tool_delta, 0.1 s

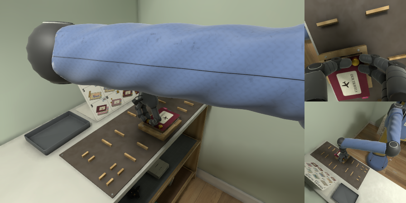R -19 589 758, 0 100 0, -61 0 79, 17, tips 0 -21 158, 15 19 160, -15 19 161. Base. Camera 633, 0 53 85, 100 0 0

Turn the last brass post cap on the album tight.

R500500501500500500490t500505500i500495500m500494499 B500500500
